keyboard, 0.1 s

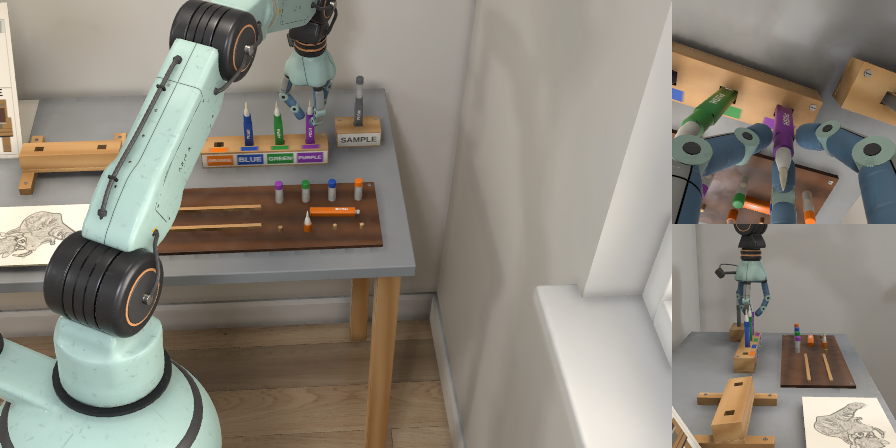R -35 1106 1427, -1 100 0, 99 1 -12, 20, tips 0 -18 146, 16 9 147, -15 9 146. Base. Camera 2015, 1 70 71, 100 -1 0

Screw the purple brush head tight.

> q11
